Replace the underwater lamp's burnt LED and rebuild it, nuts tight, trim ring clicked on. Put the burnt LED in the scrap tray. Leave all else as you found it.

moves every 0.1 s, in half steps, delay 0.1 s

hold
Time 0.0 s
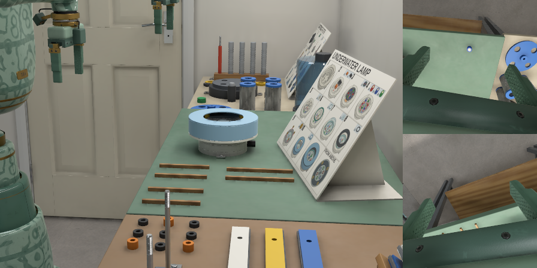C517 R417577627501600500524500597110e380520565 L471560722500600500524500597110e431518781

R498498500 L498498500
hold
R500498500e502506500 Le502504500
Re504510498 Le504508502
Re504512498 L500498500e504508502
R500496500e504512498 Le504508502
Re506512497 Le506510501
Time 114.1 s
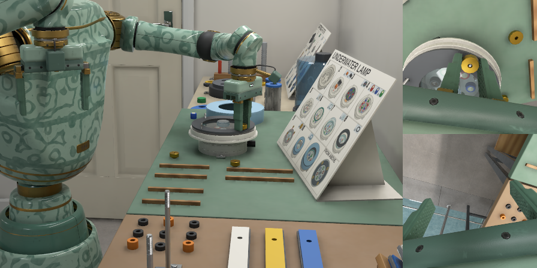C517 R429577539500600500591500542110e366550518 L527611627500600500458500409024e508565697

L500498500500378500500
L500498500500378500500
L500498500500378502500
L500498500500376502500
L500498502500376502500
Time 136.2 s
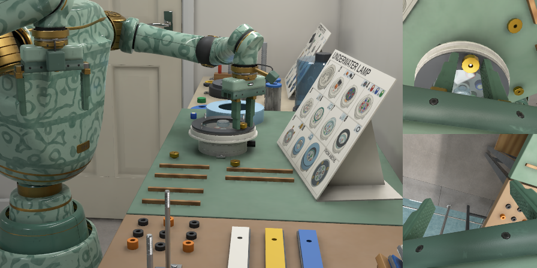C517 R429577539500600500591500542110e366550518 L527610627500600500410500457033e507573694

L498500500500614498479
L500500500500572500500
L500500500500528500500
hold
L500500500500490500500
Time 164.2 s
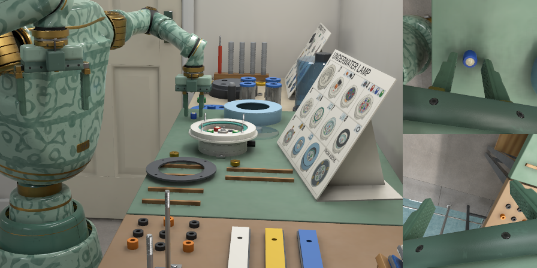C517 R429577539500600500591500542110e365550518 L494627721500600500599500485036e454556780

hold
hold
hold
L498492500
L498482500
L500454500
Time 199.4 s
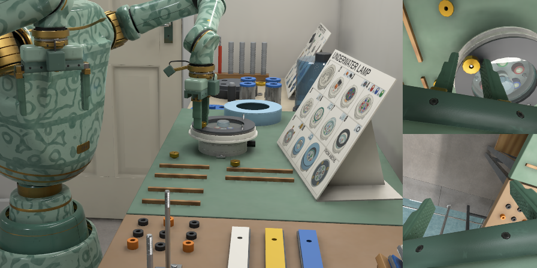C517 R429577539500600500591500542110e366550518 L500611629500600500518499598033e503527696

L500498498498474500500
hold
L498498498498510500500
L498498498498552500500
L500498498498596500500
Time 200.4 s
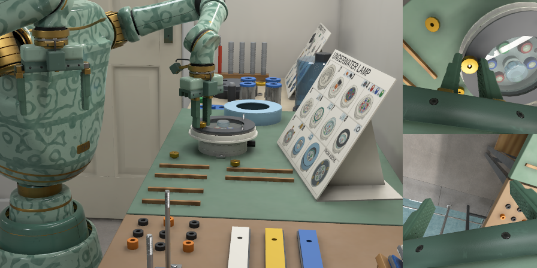C517 R429577539500600500591500542110e366550518 L501611630500600501589500547023e507539700

L498500496498626500500
L498500496498626500500
L498500496498626500500
L496500496498626500500
L496500496498626500500
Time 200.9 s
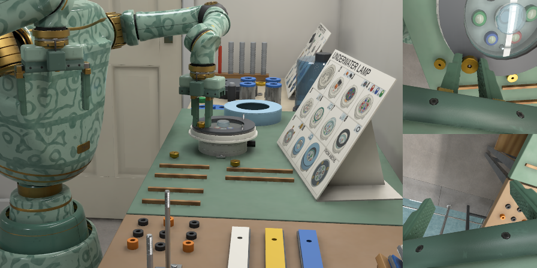C517 R429577539500600500591500542110e366550518 L501610630500600500580500440023e509550702

L496500498498626500500
L496500498500626500500
L496500498500626502500
L496500498500626502500
L496500500500626500500
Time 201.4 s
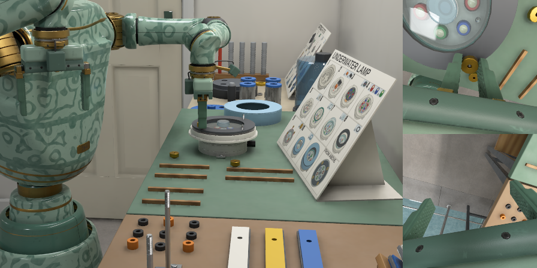C517 R429577539500600500591500542110e366550518 L501610629500600501481501402023e509560701

L496500500498626500500
L496500502500626500500
L496500502500626502500
L496500502500626502500e491550493
L498500504500626500500
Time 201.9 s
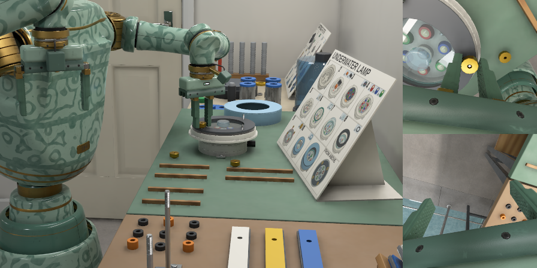C517 R429577538500600500591500542110e366550518 L501610629500600501403500474023e508570700

L498500504498626500500
L498502504500618500510
L500502504500574500500
L500502504500530500500
hold
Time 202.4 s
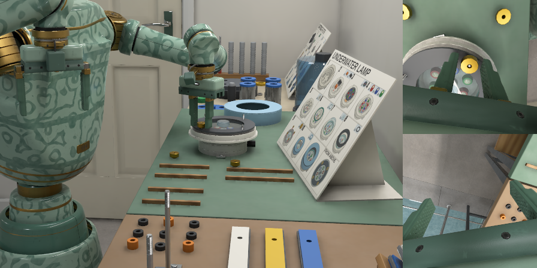C517 R429577539500600500591500542110e366550518 L500611629500600500419500559033e506578698

L500498500500494500500
L500498500500452500500
L500498502500406500500e507472507
L500498502500382500500
L498498500500376500500
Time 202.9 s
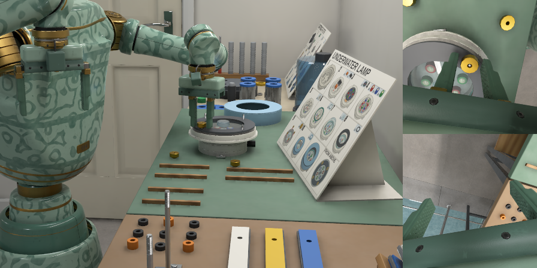C517 R429577539500600500591500542110e366550518 L500611629500600500402500519033e507573700

L498498500500376500500
L500498500498378500500
L500498500498380500500e505466506
L498498500500378500500
L498498500500378500500
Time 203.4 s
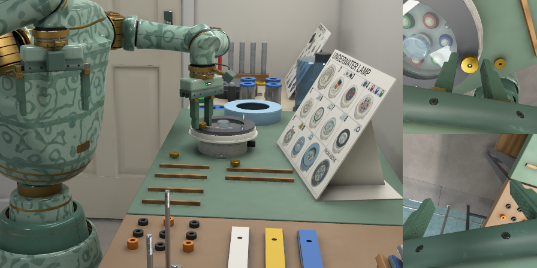C517 R429577539500600500591500542110e366550518 L500611629500600500441500419033e509562701

L500498500500376500500
L500498500500378502500
L498498500500378502500
L498498500500378500500
L498498500500378500500e498468498
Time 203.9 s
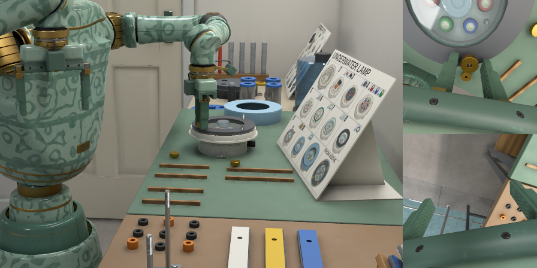C517 R429577539500600500591500542110e366550518 L500611629500600500548500412033e509551702

L498498500500378500500
L498498500500378500500
L500498500500376500500
L498498500500378502500
L498498500500378502500
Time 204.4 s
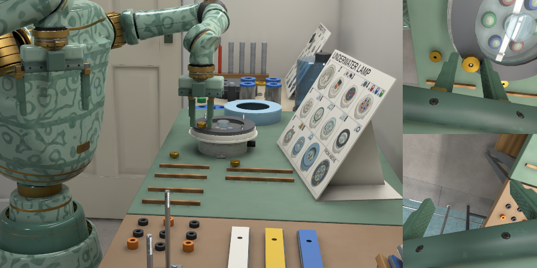C517 R429577539500600500591500542110e366550518 L500611629500600500600500505033e507541700

L500498500500378500500
L500498500500378500500
L498498500500378500500
L498498500500378502500
L498498500500386502479
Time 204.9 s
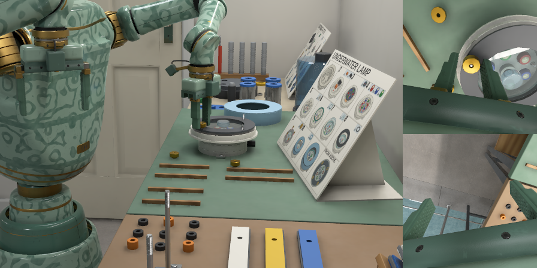C517 R429577539500600500591500542110e366550518 L500611629500600500539500592033e504530697

L500498500500428500500
L498498498498472500500
hold
hold
hold
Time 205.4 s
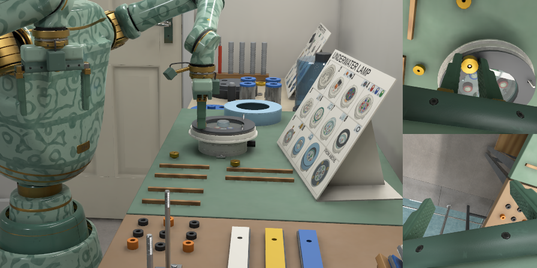C517 R429577539500600500591500542110e366550518 L501611630500600500496500600024e503526696

L498498498498552500500
L498498498498602500500
L498498498498622500500
L498498498498624500500
L498498498498626500500
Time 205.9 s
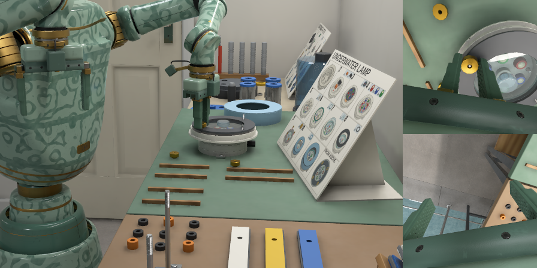C517 R429577539500600500591500542110e366550518 L501611630500600501560499580024e505532698

L498498498498626500500
L498498496498626500500
L498498496498626500500
L498498498498626500500
L498498498498626500500
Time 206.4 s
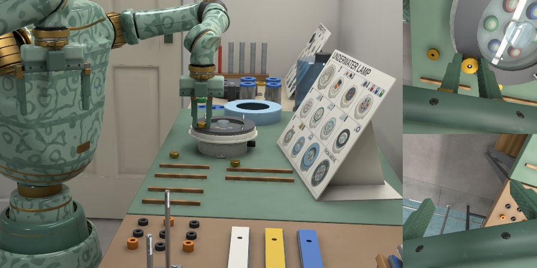C517 R429577539500600500591500542110e366550518 L501611630500600501595500470024e508546701

L498498498498626500500
L498498498498626500500
L498498498498626502500
L498498500500626502500
L498498500500626500500
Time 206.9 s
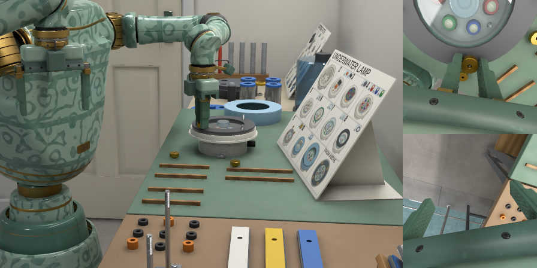C517 R429577539500600500591500542110e366550518 L501611629500600501514501401024e509556702

L498498500498624500500
L498500500498626500500
L498500502498626500500
L498500502498626500500
L498500502500626500500
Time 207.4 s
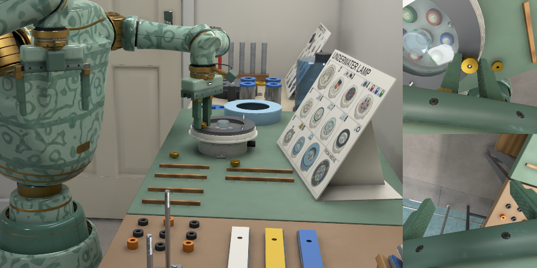C517 R429577538500600500591500542110e366550518 L501611629500600500424500435024e509564701

L498500504500626500500
L500500504500626500500
L500500504500626500500e487548493
L500500504500616500510
L502500504500574500500
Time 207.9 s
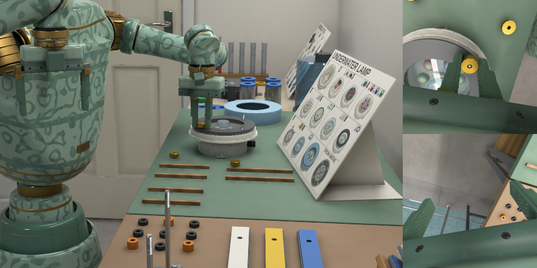C517 R429577539500600500591500542110e366550518 L500611629501600500413500550034e506577699

L500502502500528500500
L500500500
L498498500500492500500
L500498502500450500500
L500498502500404500500
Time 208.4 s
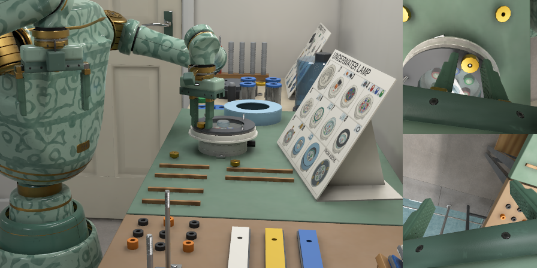C517 R429577539500600500591500542110e366550518 L501611629500600500412500548034e506577699

L500498500500382500500e509464509
L498498500498378500500
L498498500498378500500
L500498500500376500500
L500498500500376500500
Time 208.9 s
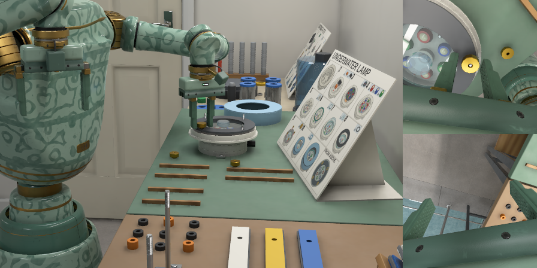C517 R429577539500600500591500542110e366550518 L501611629500600500418500443034e508566701

L500498500500378500500e505464506
L498498500500378500500
L498498500500376502500
L498496500500376500500
L498498502500378500500
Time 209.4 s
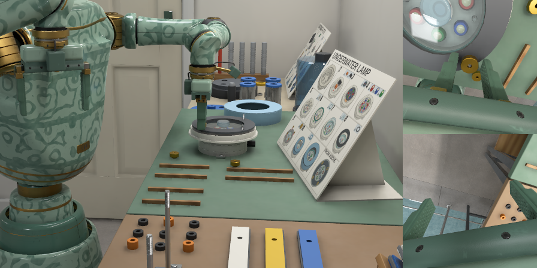C517 R429577539500600500591500542110e366550518 L501611629500600500516500401034e509555702

L498498500500378500500
L500498500500378500500
L500498500500378500500
L498498500500380500500
L498498500500378502500
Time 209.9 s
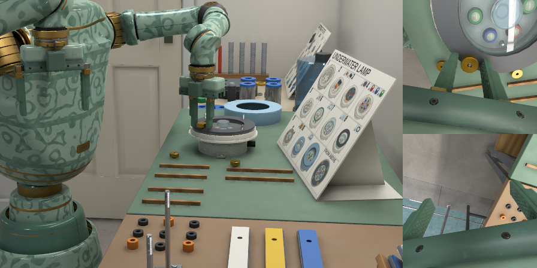C517 R429577539500600500591500542110e366550518 L501611629500600500592500461034e508547701

L498498500500378502500
L500498500500378500500
L498498500500378500500
L498498500500378500500
L498498500500378500500
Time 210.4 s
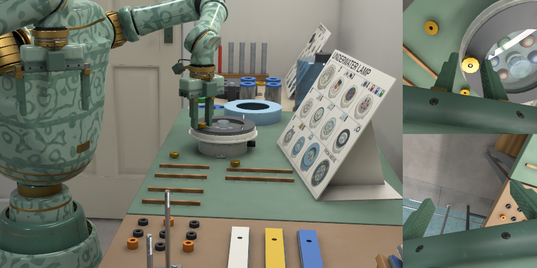C517 R429577539500600500591500542110e366550518 L501611629500600500567500574034e505533699

L498498500500378500500
L498498500500386500478
L500498500500428500500
L498498498498472500500
L498498498498496500500
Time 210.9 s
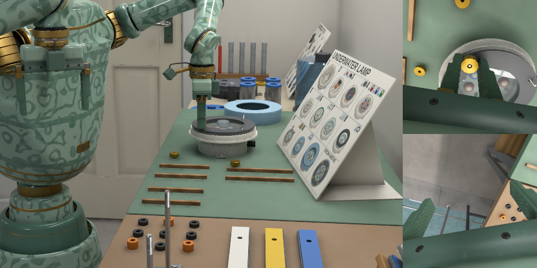C517 R429577539500600500591500542110e366550518 L501611630500600500496500600024e502526696

hold
hold
L500498498500550500500
L500498498500598500500
L500498498498618500500
